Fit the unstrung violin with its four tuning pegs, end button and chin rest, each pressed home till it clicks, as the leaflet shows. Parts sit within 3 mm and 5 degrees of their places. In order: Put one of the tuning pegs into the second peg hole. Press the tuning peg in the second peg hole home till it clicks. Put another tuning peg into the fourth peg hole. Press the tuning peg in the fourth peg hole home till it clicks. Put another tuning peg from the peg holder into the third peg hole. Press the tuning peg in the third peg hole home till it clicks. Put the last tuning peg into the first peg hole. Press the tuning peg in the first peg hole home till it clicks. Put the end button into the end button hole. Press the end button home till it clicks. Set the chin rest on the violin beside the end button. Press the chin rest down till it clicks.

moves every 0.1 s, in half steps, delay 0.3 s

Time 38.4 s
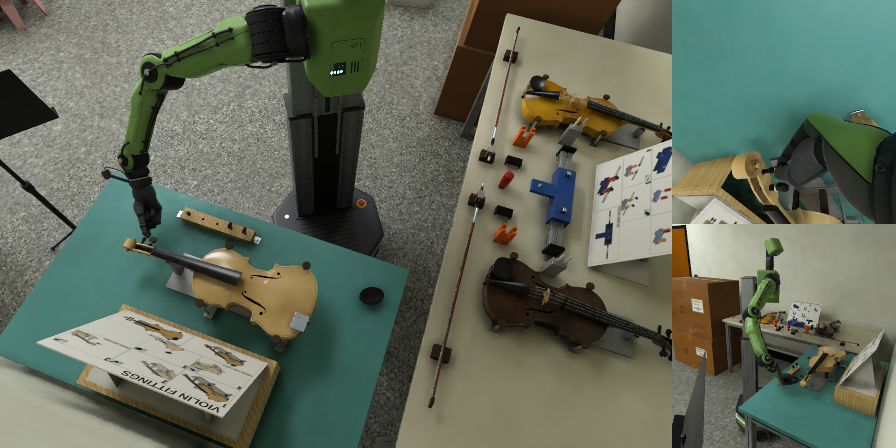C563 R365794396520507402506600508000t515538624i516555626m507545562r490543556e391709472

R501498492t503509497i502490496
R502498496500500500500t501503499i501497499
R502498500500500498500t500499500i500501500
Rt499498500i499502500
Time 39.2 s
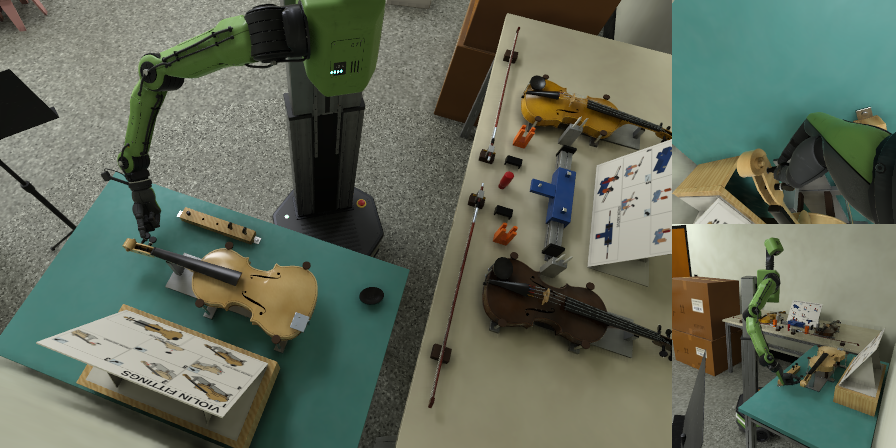C563 R364793394518508402504600509000t515536625i516556626m507545562r490543556e391708471

R509486533495492484500i500505500m500499508r500499505
R502482520495492484500m500500503r500499506
R500478504497494488500m500500502
R499486492494496496500m500500502r500499504
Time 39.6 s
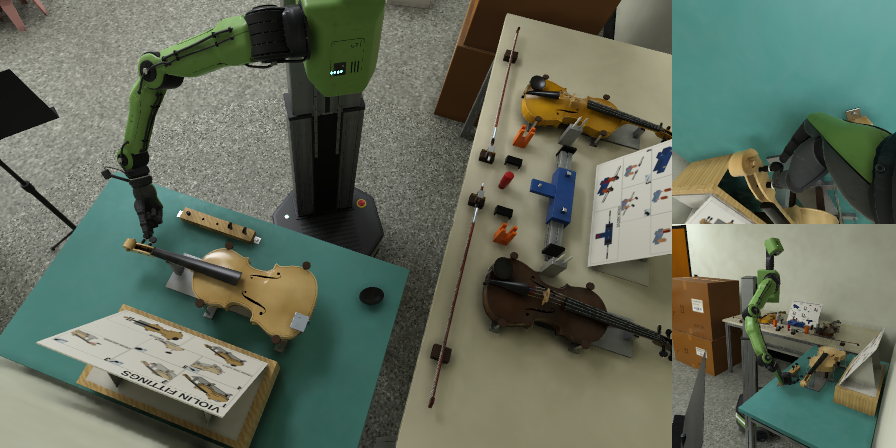C563 R366793397522507403508599509008t515531625i515562626m507544565r490542558e391707473

R497494488494498504500
R497498488496502506500
R495496488m499500502
R495494484i500499499m499500502
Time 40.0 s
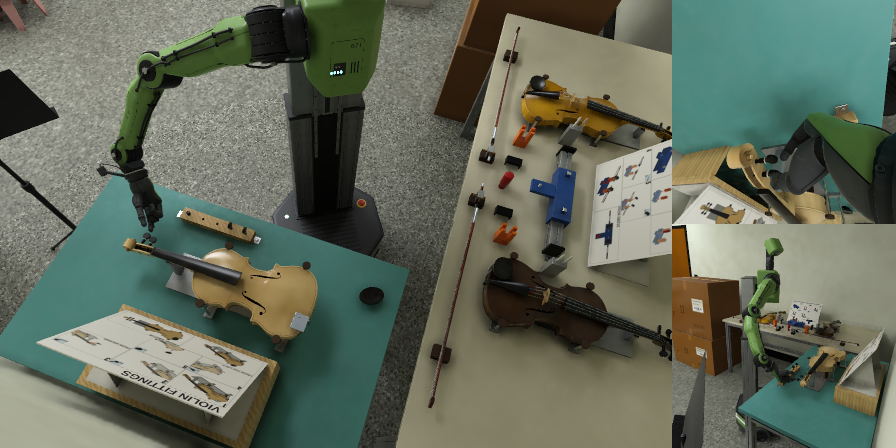C563 R367789400527501404517598506011t515529625i515566626m507544569r490541565e390707472

R494496479500502500500i500498499m500500502
R494498477m500500502
R494496475500502500500i501496500
R494496473498504500500i501495499
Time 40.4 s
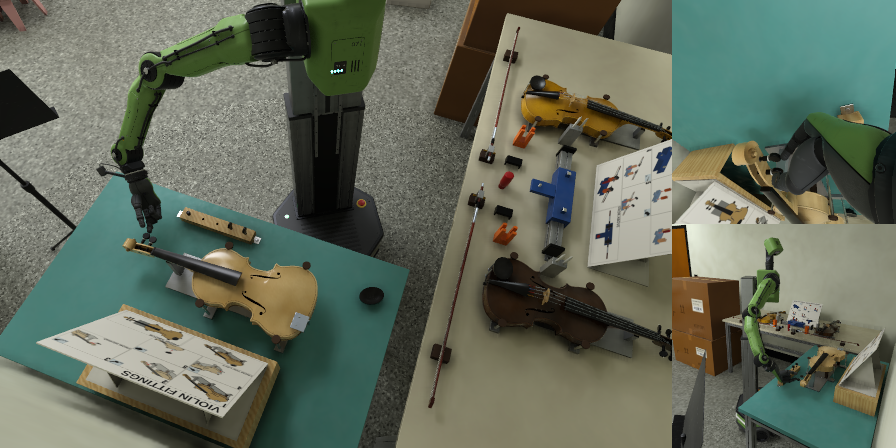C563 R366788399526500403515599504012t515529625i515567626m506544572r490540566e391708472

R494496473498504502500i501494499
R494498477498504502500i501493499
R494496475
Ri501492499
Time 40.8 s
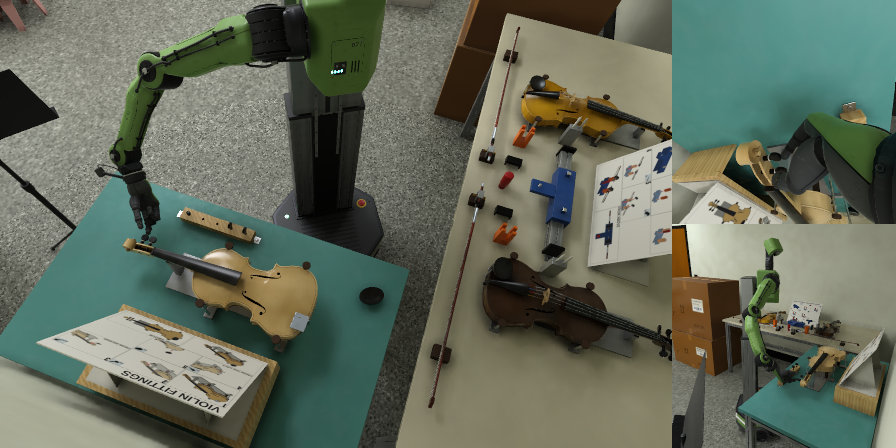C563 R365788398525501403516599505013t515528625i514569626m506544574r490540566e390707471

Ri502491499
R501502486496500504500i502490498
R506506498496496504500i502489498
R508506507500496500500
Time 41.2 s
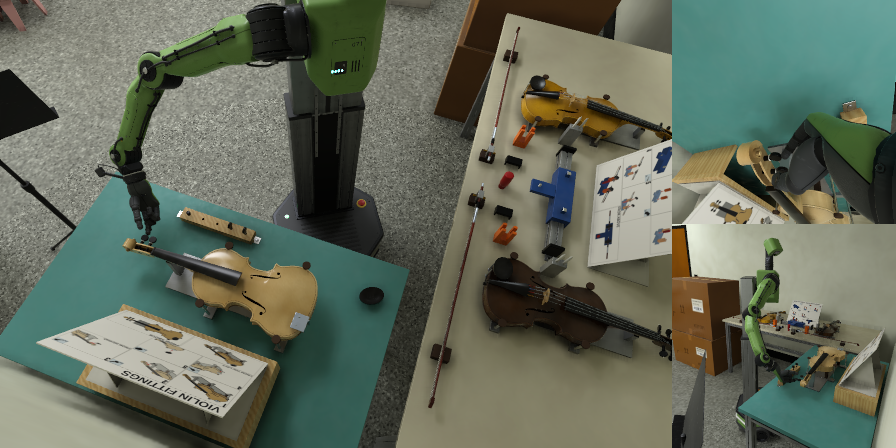C563 R365788397524501403516598505013t515528625i514569626m506544574r490540566e390707471

R507504513504498496500
R505500514i499503501
R501500510i499506501
Ri499506501
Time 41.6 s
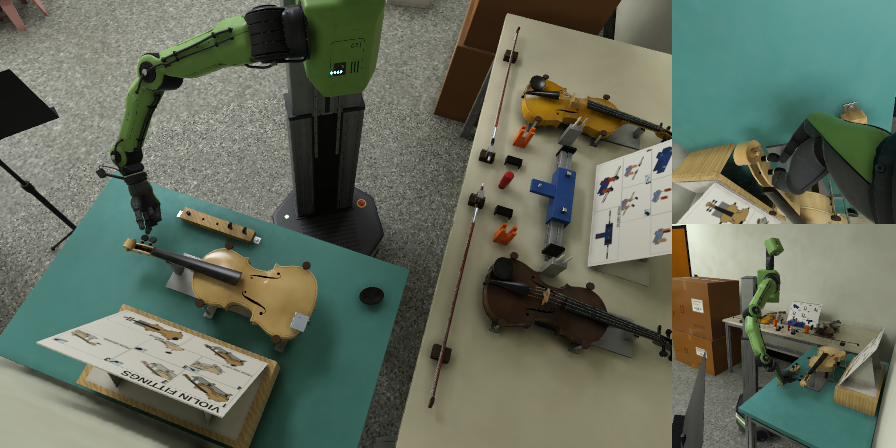C563 R366789397526501403516599506008t515528625i516559624m506544574r490540566e390707471

hold
hold
hold
R502498500
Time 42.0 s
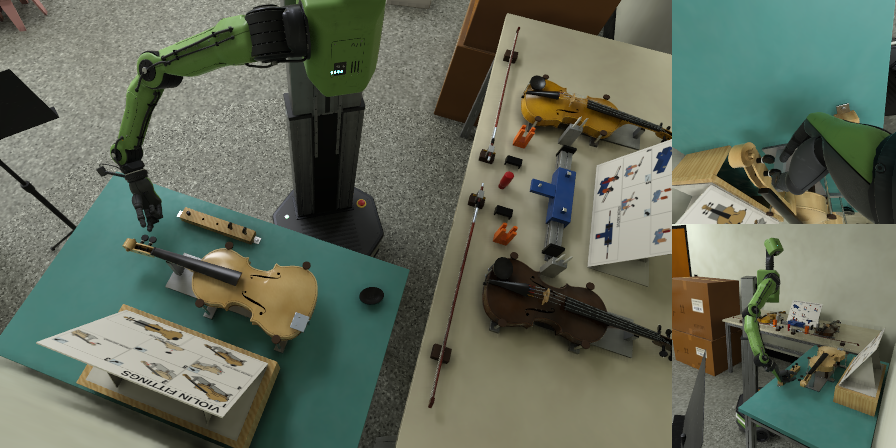C563 R367789400526502404517598507010t515529625i515563625m506544574r490540566e390707472

hold
hold
R502500498500500500500
R502498498
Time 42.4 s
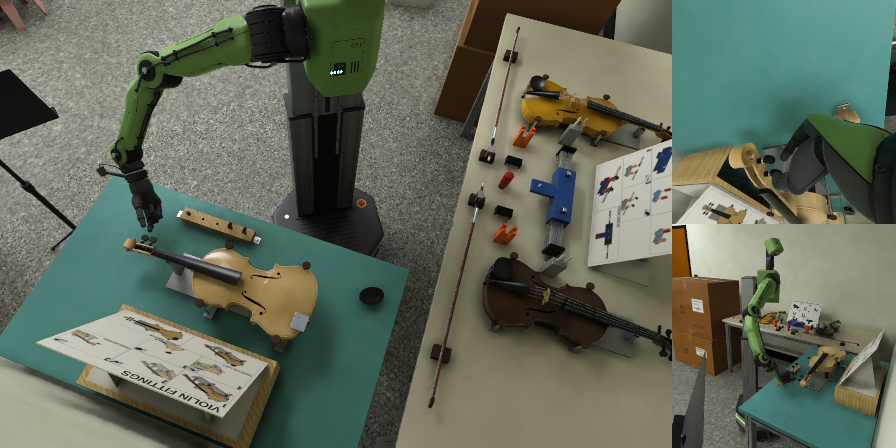C563 R366789399526502404517598507010t515529625i515564625m506544574r490540566e390707472

hold
R516500497498496502500
R543504493496488502500
R545506485496490506500
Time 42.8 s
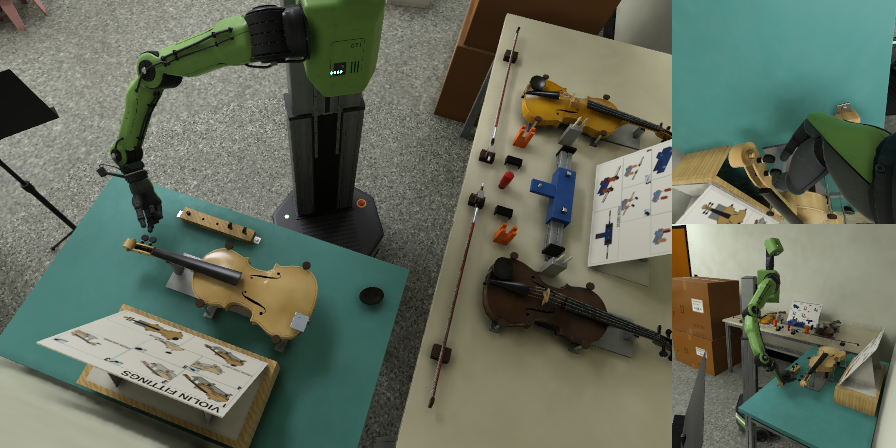C563 R367789399526502404517598507010t515529625i515564625m506544574r490540566e390707472

R524510476499498512500
R502508468504502520500
R493504465508502525500
R492500471506500521500
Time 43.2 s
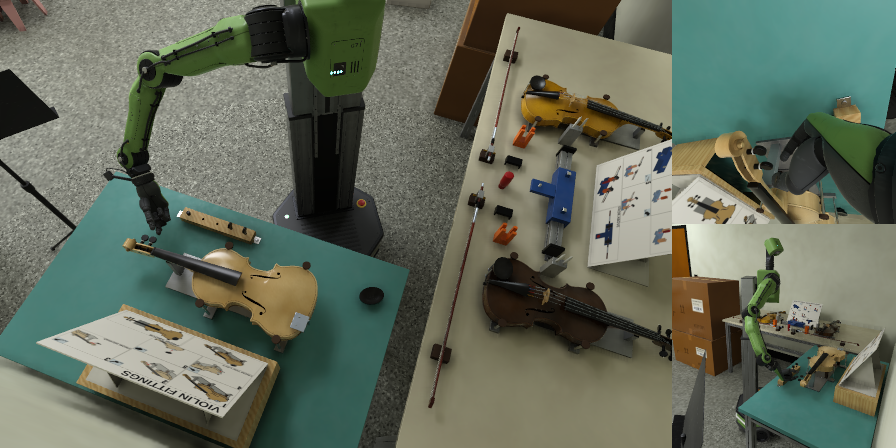C563 R373789398531501405515599506010t515529625i515564625m506544574r490540566e390707473

R497498486503500512500
hold
R500500502
Rt500506500i500496500
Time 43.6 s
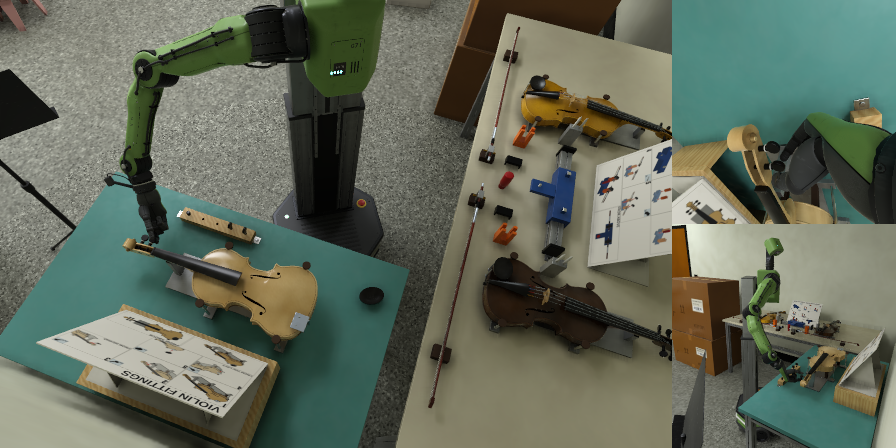C563 R373791391530509405499600509010t515529625i515564625m506544574r490540566e389704471

hold
Rt500506500i500496500
Rt500505500i500496500
Rt500505500i501496500
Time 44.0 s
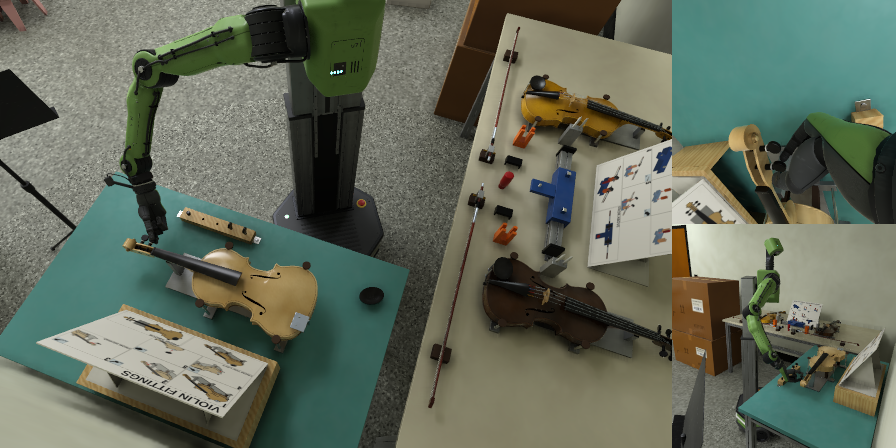C563 R372791391530509405498600509007t515531625i515563625m506544574r490540566e389704470

Rt500505500i501496500
Rt500500499i501495500
Rt500499499i500496500
Rt500508497i500495498
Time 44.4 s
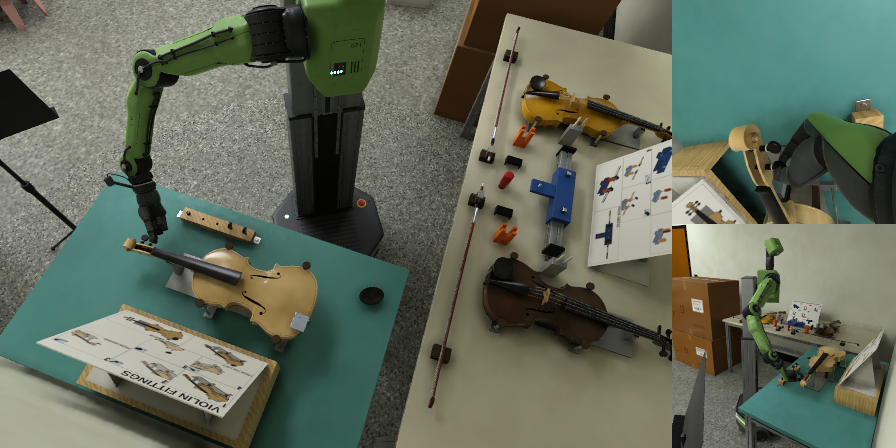C563 R373791391530509405498600509000t515536625i516558625m506544574r490540566e389704470

Rt502523492i503484492m500500498r500500498
Rt504534485i506473485m500500497r500500497
Rt505536482i506469482m500500497
R500500500498502496500t505534483i506469482m500500497r500500497
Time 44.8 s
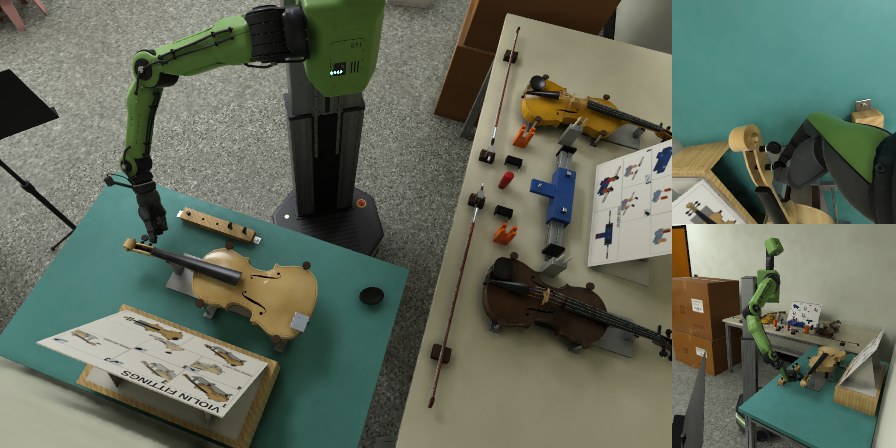C563 R372791391530509405498600509000t515537624i516555625m506544574r490540566e389704471

R500502502497504492500m500500497r500500497
R502502502495506488500m500500497
R502502502495508486500m500500497r500500497
R502502502497506488500
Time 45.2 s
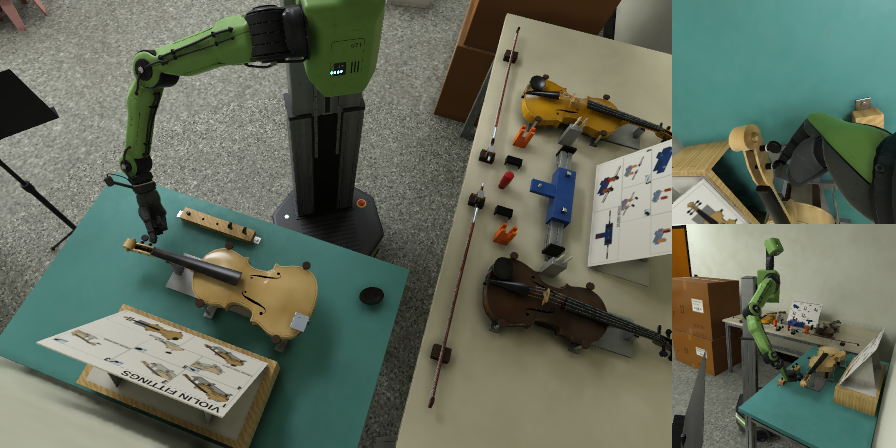C563 R373791391529508405500600508000t515540624i517555625m506544570r490541562e389704471

Rm500500497r500501497
Rt503518493i503483493m500500499r500500499
Rt501500500i500500501m500500501r500500502
Rt500499500i500502500
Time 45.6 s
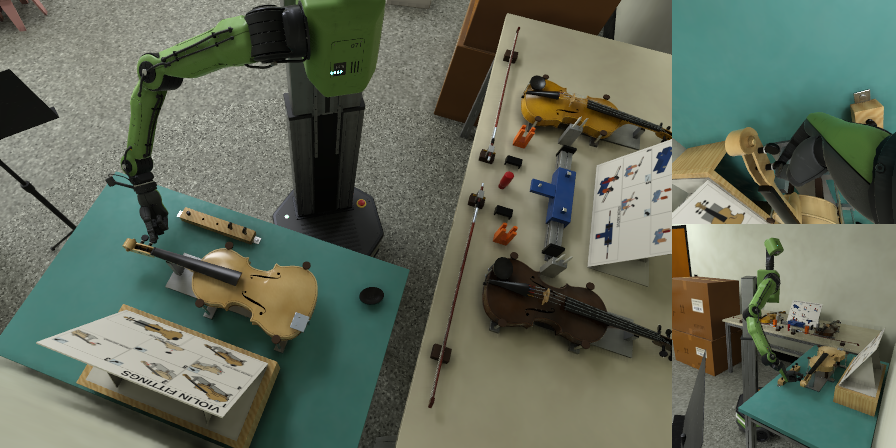C563 R373791391525503403509599506000t514540624i516555625m506544567r490541559e390707471

Rt500498500i499503500
Rt500497499i499503499
R500498498t500492500i499508500m500500502r500500501
Rt501491500i499507500r500499503
Rt501494500m500500502r500499504
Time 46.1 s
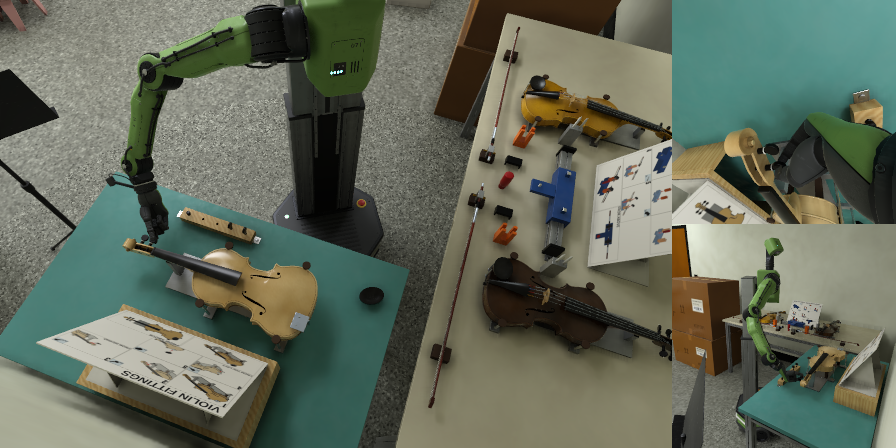C563 R373791391525503403509599506000t514537625i516557625m506544568r490541560e391707471

R502500500m500500502r500500504
Rm500500502r500500503
R502500506500496504500m500500502
R505498516501490508500m500500502r500500501
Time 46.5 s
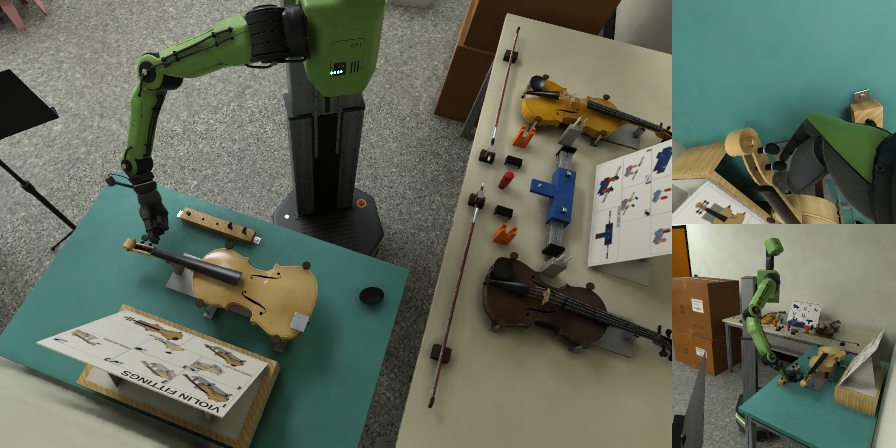C563 R372791391525503403509599506011t515529624i515564625m506544570r490540563e390707471

R506498523503486508500m500500502
R508498527502488504500
R506498521500492502500m500500502
R503500510500496500500
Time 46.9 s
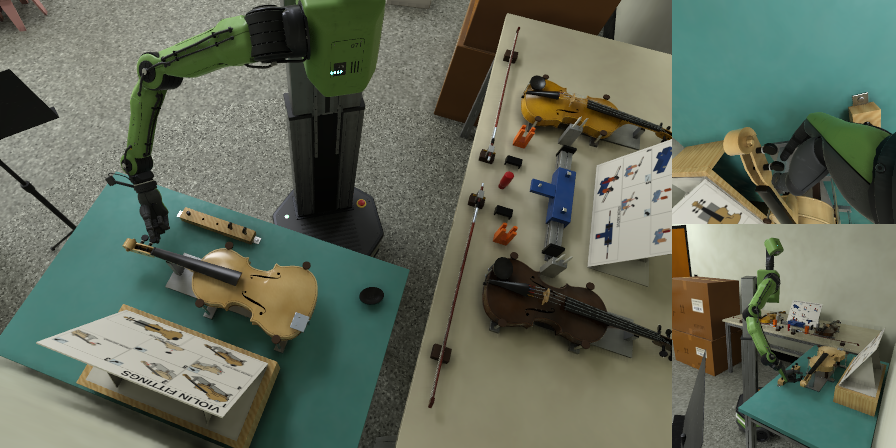C563 R373791392529504404506600506011t515529624i515565625m506544572r490540566e390707472

hold
hold
R500498500
R498498496500502500500
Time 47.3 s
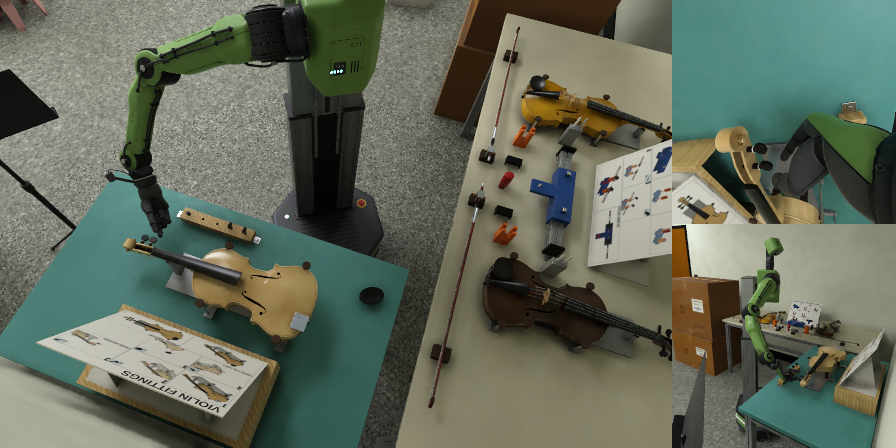C563 R374791396534506406504600507011t515529624i515565625m507544574r490540566e389705473

R497500486500506502500
R494500475500508502500
R492500471500510504500
R494498479502508504500
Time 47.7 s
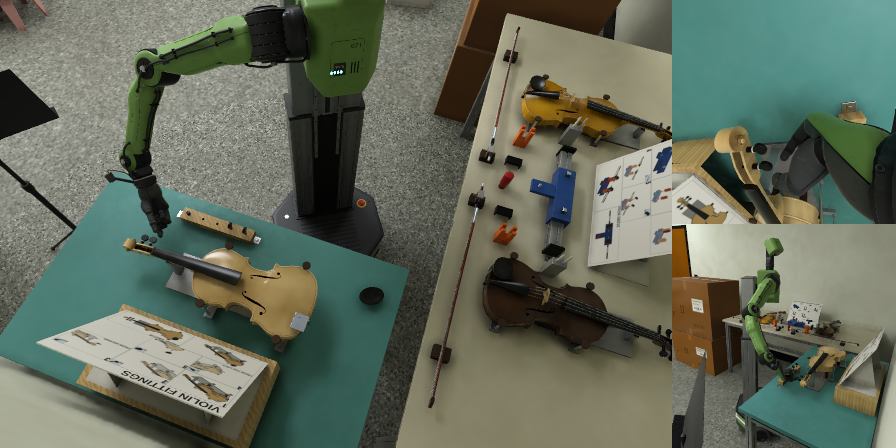C563 R374791396535506406504600508011t515529624i515565625m507544575r490540566e389705472

R499498490
hold
hold
Rt500504500i500496500
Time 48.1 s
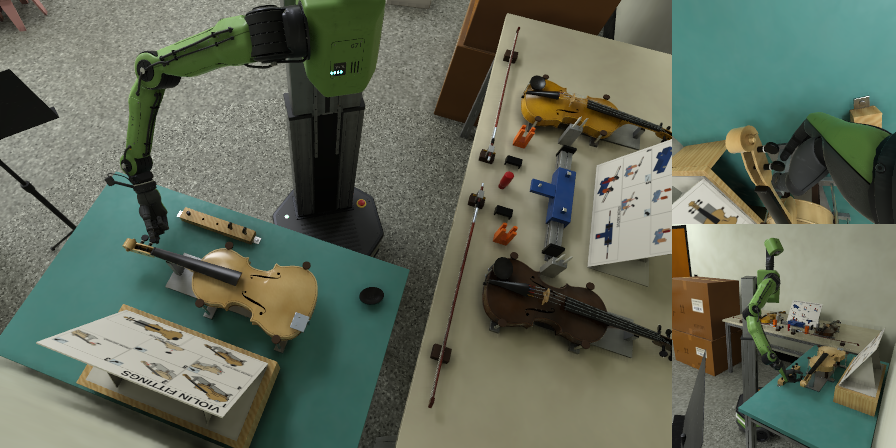C563 R373791391529506405503600507011t515529624i515565625m507544575r490540566e390705471

hold
Rt500504500i500496500
R500500500t500504500i500496500
Ri500496500
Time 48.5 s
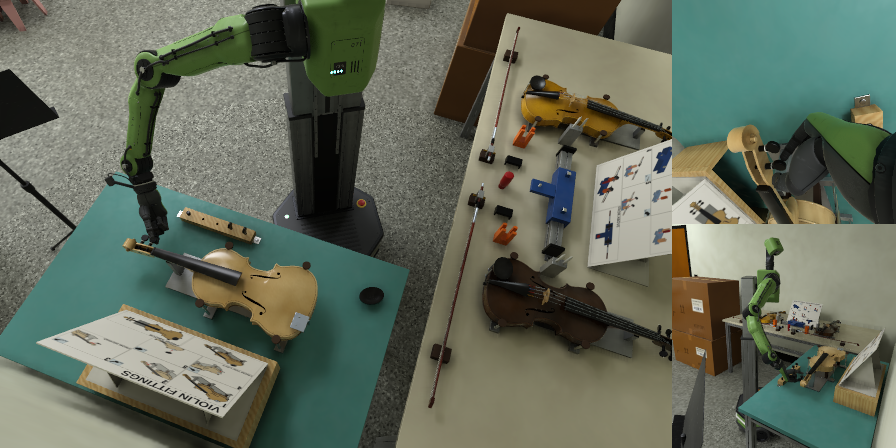C563 R373791391528507404502600508011t515529624i515565625m507544575r490540566e389705471

Rt500503500i501496500
Rt500504500i501495500
Ri501495500
Rt500504500i499500500
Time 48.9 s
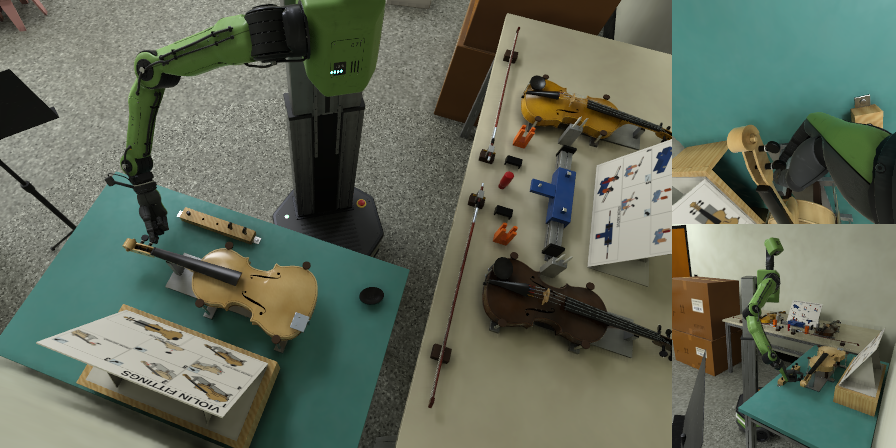C563 R373791391528507404502600508003t515534624i516560625m507544575r490540566e389705471

Rt500504499i500494498m500500499
Rt502517493i503481492m500500497r500500498
Rt503529486i506470484r500500497
R500500500496502494500t504532483i507467481m500500497
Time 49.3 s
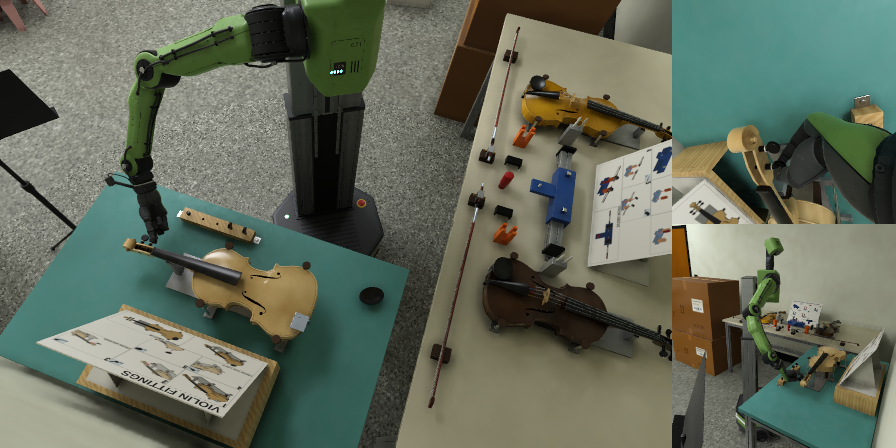C563 R373791391528507404502600508000t515537625i516557626m506544575r490540566e389705471

R500502500493508483500m500500497r500500497
R502502498492512475500m500500497r500500497
R500504498492514473500m500500497
R500502498494510477500m500500497r500500497
R500502498
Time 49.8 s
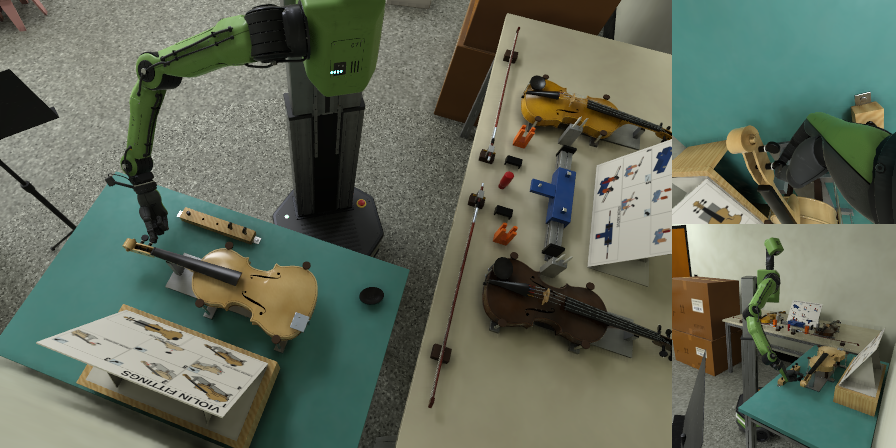C563 R373791391526503403507600506000t515539623i516555625m507544571r490540563e391707471

Rt502516494i503482493m500500499r500500499
Rt501500500i500500501m500500502r500500502
Rt500499500i500502500m500500502r500500502
Rt501498500i500502500
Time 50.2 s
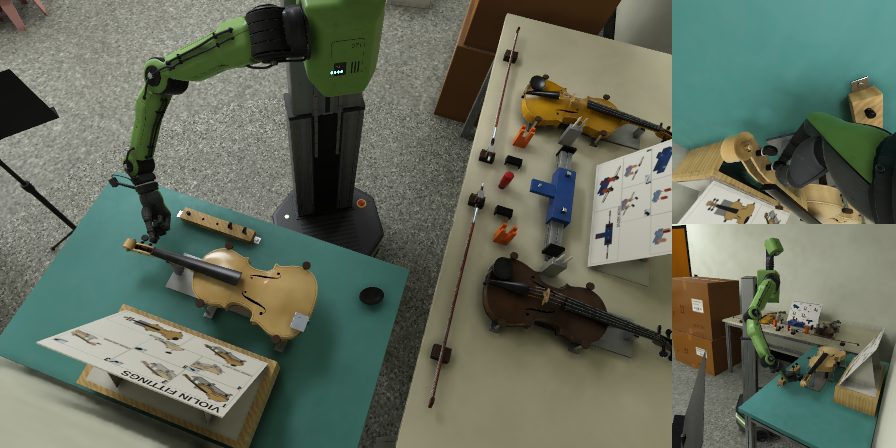C563 R373791390519496402523597501000t514539623i516554625m507544567r490540559e393712471

Rt501497500i500503499
Rt501492500i499508499m500500501r500500501
Rt501492500m500499503r500500503
Ri499506500m500499504r500500504
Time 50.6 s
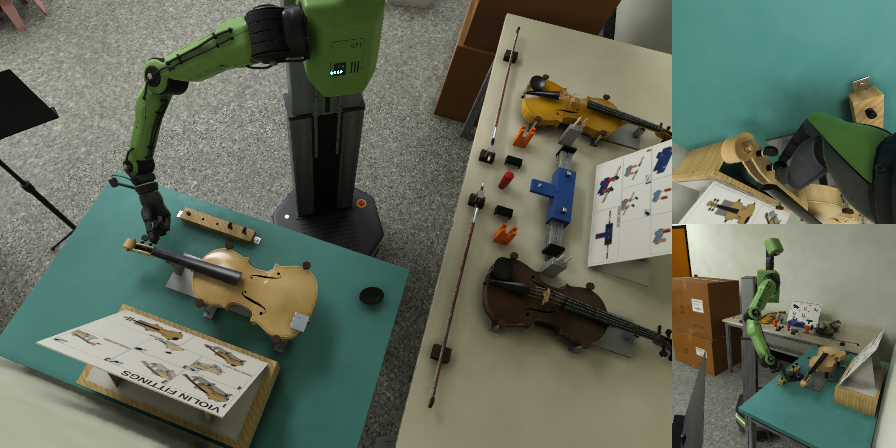C563 R373791390519496402522597500000t514537624i516557626m507544569r490540561e393712471

Rr500500504
Rm500500502
R501498508502496506500
R504498520505486516500
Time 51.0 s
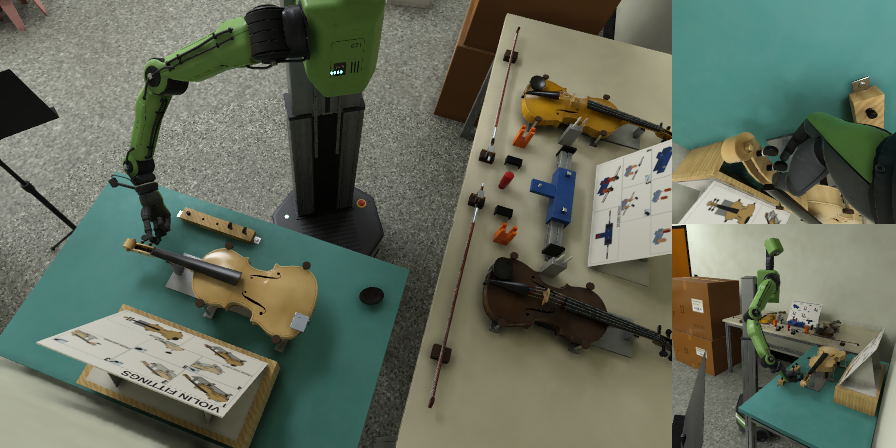C563 R373791390519496402522597500010t515529624i515564625m507543572r490540563e393712471

R506498527506478523500m499500501
R506498527506476525500
R504498520505482518500
hold
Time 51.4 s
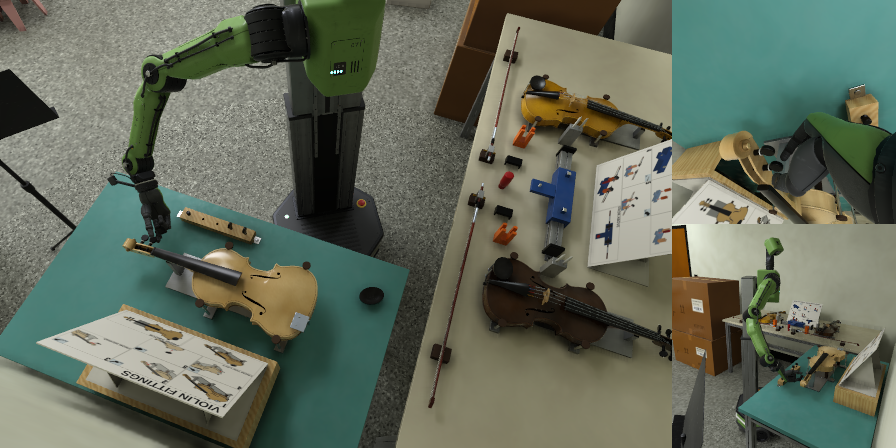C563 R373791393525500403515599504011t515528624i515565625m507543573r490540566e392710472

R504498502
hold
hold
R497500490500506498500
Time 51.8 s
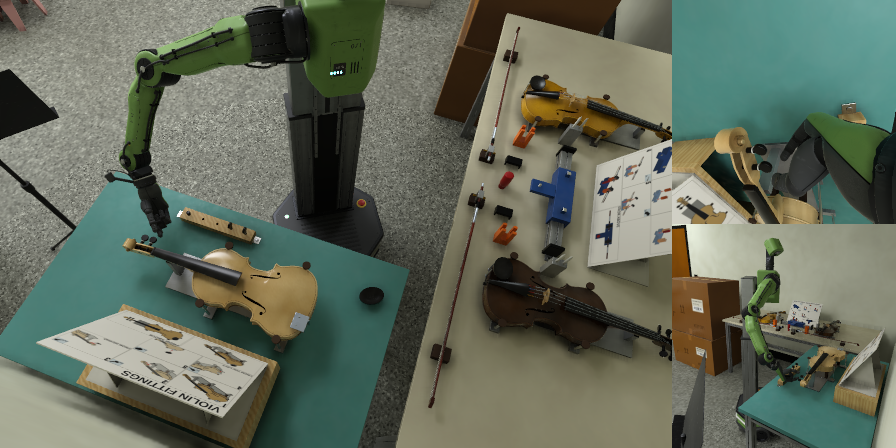C563 R374791396535505407504600507011t515528624i515565625m506543574r490540566e389705473

R494500477500510496500
R494500473498512496500
R494500475498512496500
R495500486
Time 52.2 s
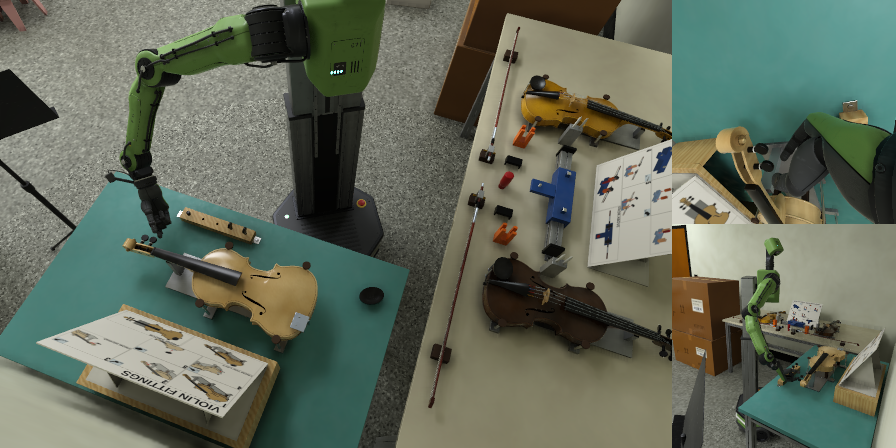C563 R374791395532505406505600507011t515528624i515565625m506543574r490540566e390705473

R498500494
hold
R500500500500500500500t500503500i500497500
Ri500496500
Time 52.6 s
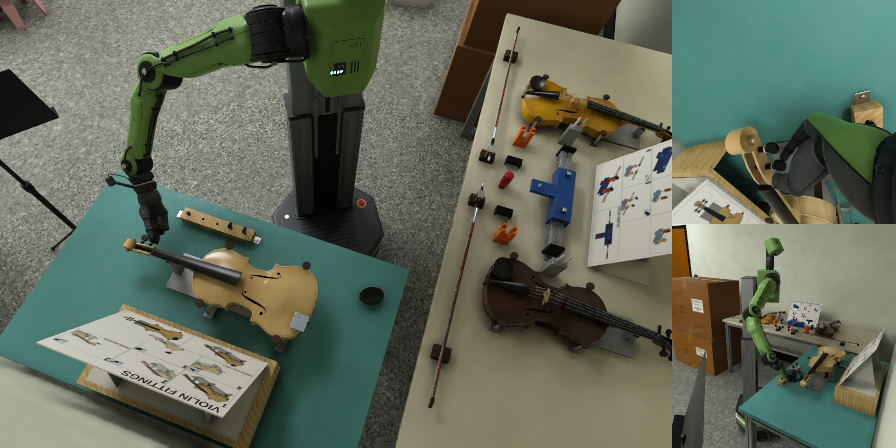C563 R373791391526504404507600506011t515528624i515565625m506543574r490540566e390707471

Rt500503500i500496500
Rt500503500i501495500
Ri501496500
Rt500503500i501495500
Ri500496500
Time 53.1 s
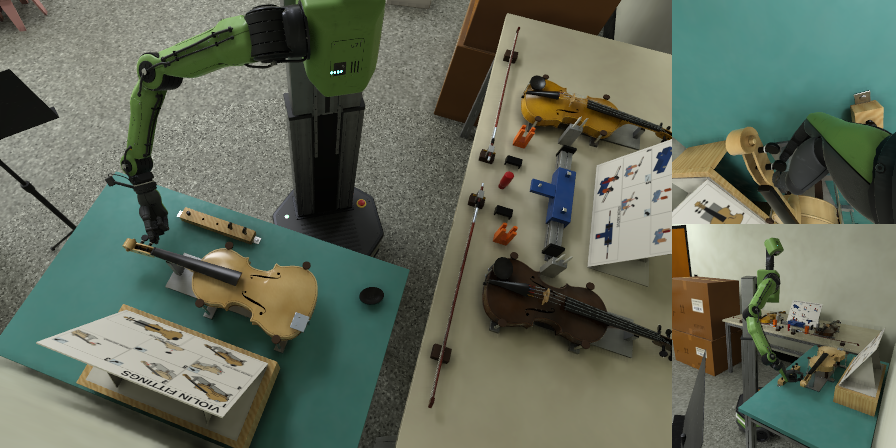C563 R373791391526504404507600506007t515531624i515562625m506543574r490540566e390707471

Rt500503500i500496500
Rt500503501i499500500
Ri500501500
Rt500504500
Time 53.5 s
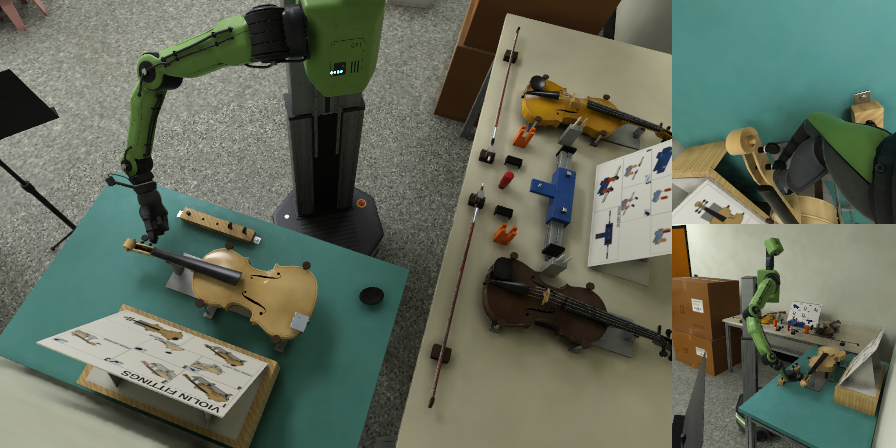C563 R373791391526504404507600506001t515534624i516557626m506543574r490540566e390707471

Rt500506500
Rt500502499i500498499
Rt501514495i502485495m500500498r500500499
Rt503526488i505474488m501500497r500500497
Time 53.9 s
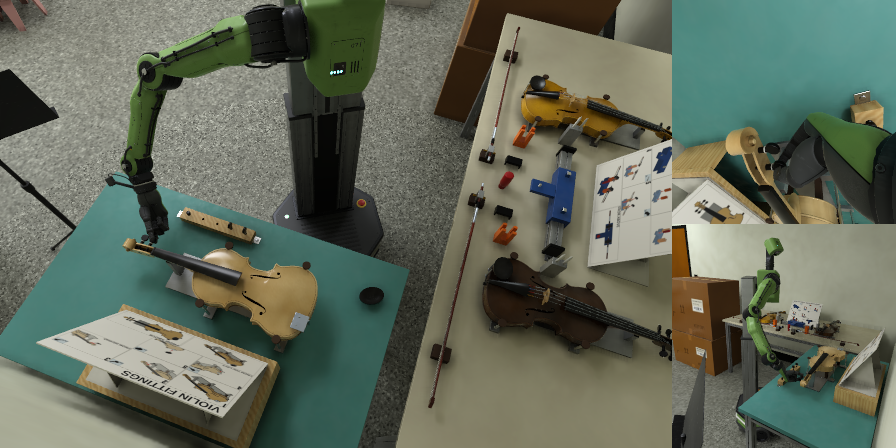C563 R372791391526504404507600506000t515536625i516557626m506543574r490540566e390707471

Rt504534482i507467482
R500500500500500502500m500500497r500500497
R500500498503496508500m500500497r500500497
R498498498507494517500m500500497
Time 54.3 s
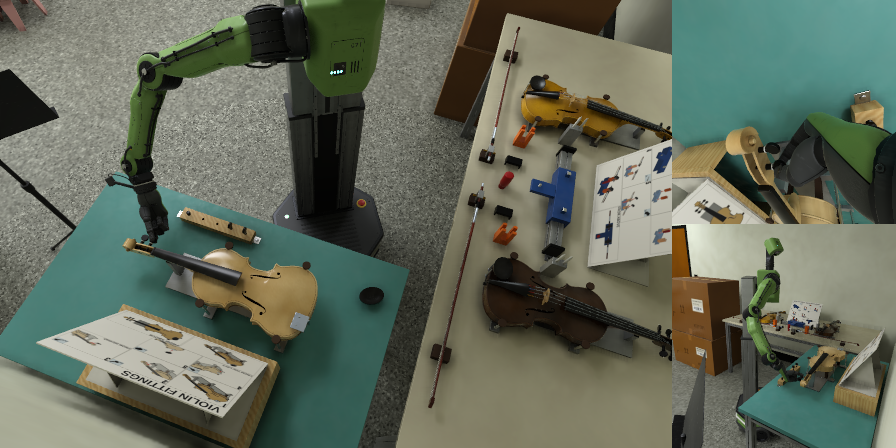C563 R373791391526504404507600506000t516539624i516556625m506543573r490540565e390707471

Rm500500497r500500497
R500500496502498504500
Rt504532483m500500497r500501497
R500500498
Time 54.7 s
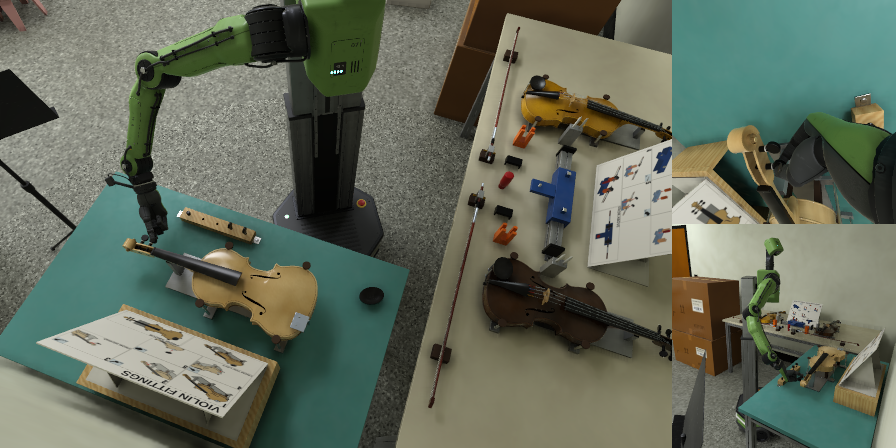C563 R373791391527506404503600507000t516540624i516555625m506544570r490540561e389705471

Rm500500497r500501498
R500500498502498504500
R500500498504498506500t503525489i505475488r500501499
R500500498502498504500t501509497i502491497m500500501r500500501
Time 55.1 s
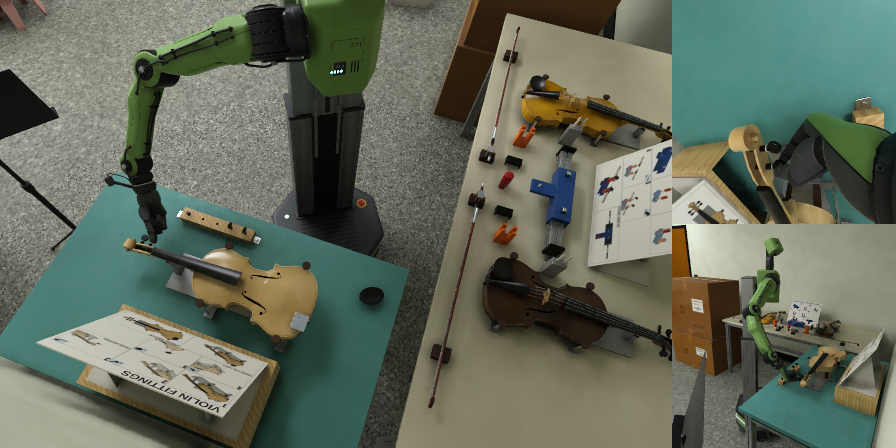C563 R372791391529509405499600509000t515540624i516555625m506544566r490541558e389705471

Rt500499500i500501500
Rt500498500i500502500
Rt500497500i499503500
R500498498t500497500i499504500
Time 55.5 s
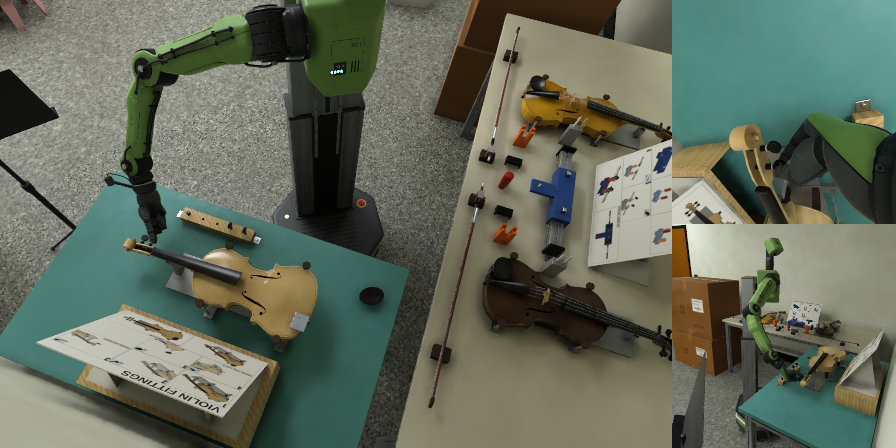C563 R372791391530510405496599510000t515539624i516556625m506544565r490542557e389704470

Rt500491500i499508500m500500502r500499503
Rt500492500i499506500m500501504r500499506
R500500502t500494500m500500504
Rt500498500m500501504r500500505
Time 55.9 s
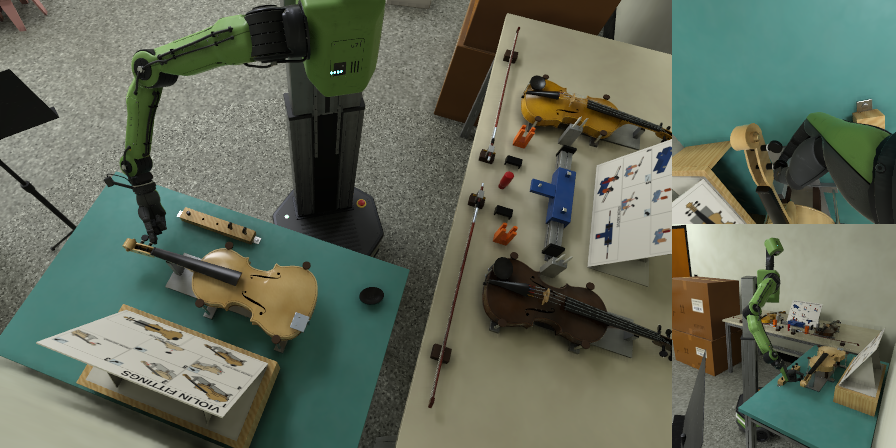C563 R372791390530510405496599510001t515535624i516559625m507544566r490541558e389704470

R500500502i500501500m500500502
R505500512498498496500m500500502r500500502
R508500525497494490500m500500502
R510502531497494490500
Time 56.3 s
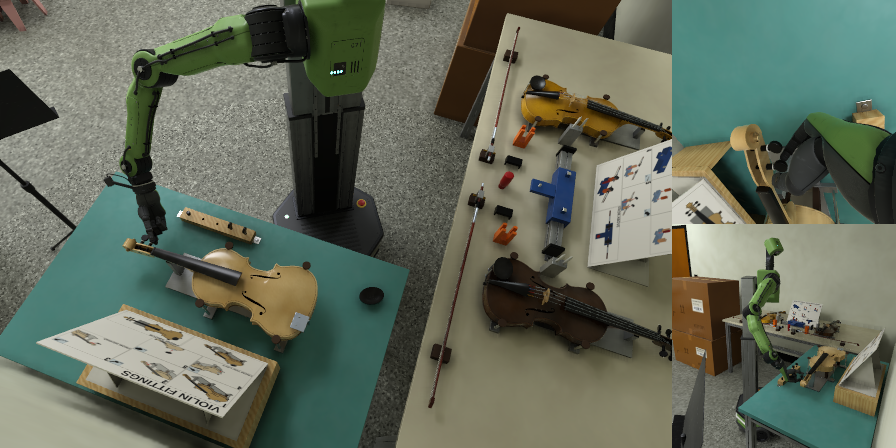C563 R372791390530510405496599510011t515528624i515565626m507544570r490540564e389704470

R508500527497494492500m499500502
R507500515
hold
hold
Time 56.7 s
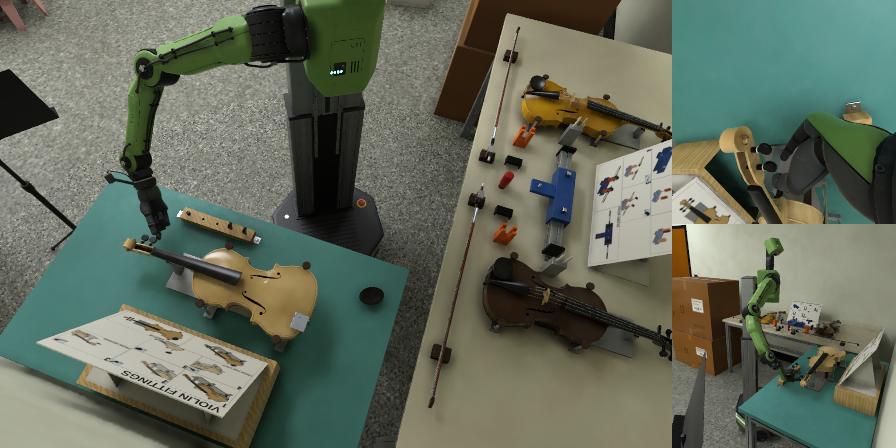C563 R374791394533507406501600508012t515528624i515565626m507544572r490540566e389704472

hold
R507496509503502490500
R515494517508502481500
R520494526512504473500
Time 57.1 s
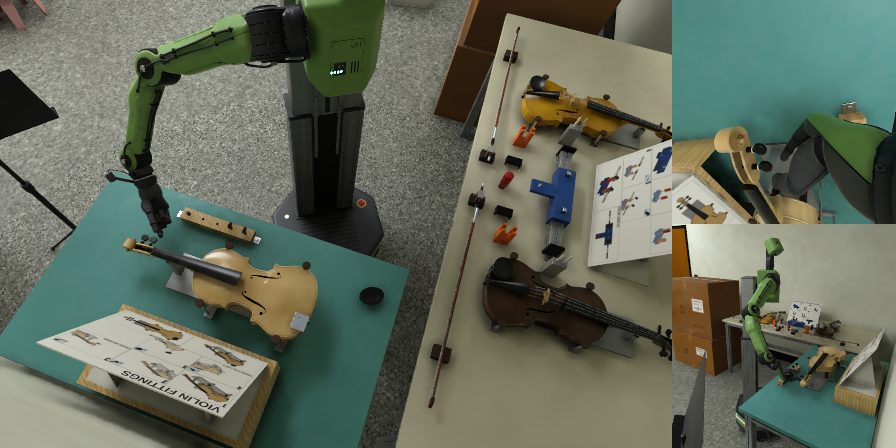C563 R374791396535506406503600507012t515528624i515565626m506544574r490540566e390705473

R526492530513504467500
R528492532513504463500
R530492532515504463500
R529492534515506465500
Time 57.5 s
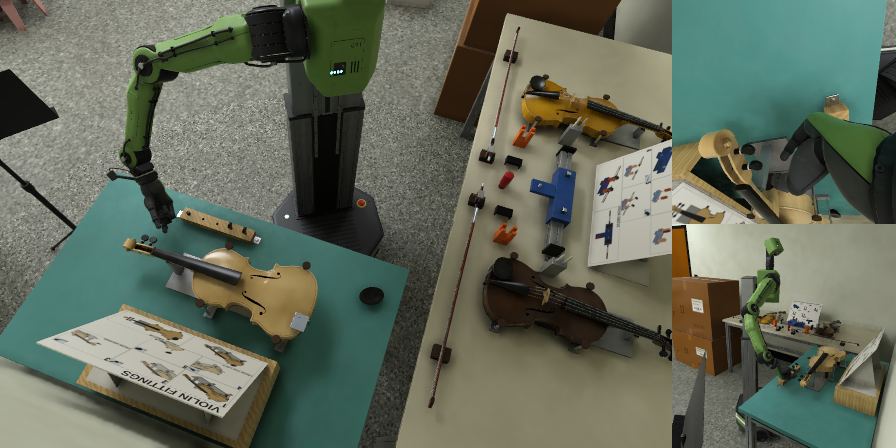C563 R377790400533507406519597513012t515528624i515565626m506544574r490540566e389703473

R531492537515506465500
R535492539515506465500
R535494537515506465500
R535496537513508465500
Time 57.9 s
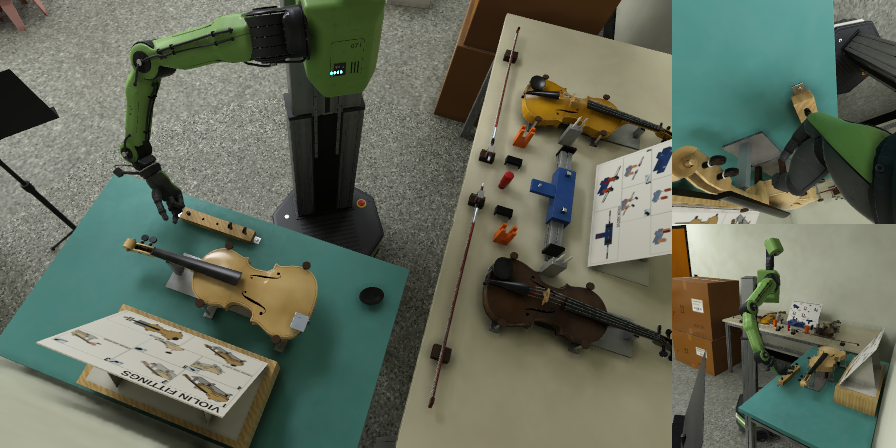C563 R383789407531508405544587522012t515528624i515565626m506544574r490540566e388701475

R535496537513508465500
R537496539515508463500
R539494541515508465500
R539494541515510465500
